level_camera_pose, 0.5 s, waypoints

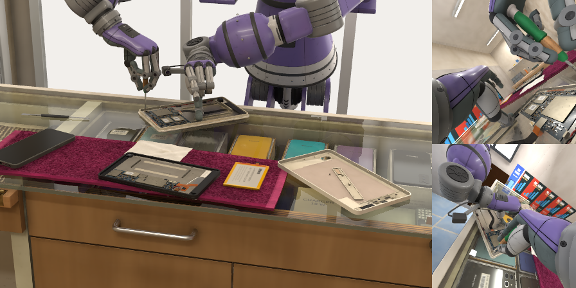R -142 472 1430, 12 99 -1, 92 -12 -37, 4, tips 15 34 124, 24 54 126, 6 53 126, -10 40 66. L -28 492 1352, 10 64 -76, 5 76 65, 46, tips 14 -6 122, 15 -90 124, 7 -44 74, -10 -40 66. Camera 538, 1 39 92, 100 -2 0
R465618607512599499592488463004t500500500i500500500m500500500r500500500 L493623588510564424505576565046t500500500i500500500m500500500r500500500

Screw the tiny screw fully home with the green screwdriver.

R464619608510599494567489427000t501513497i499497498m500498498r500500495 Lt497500500
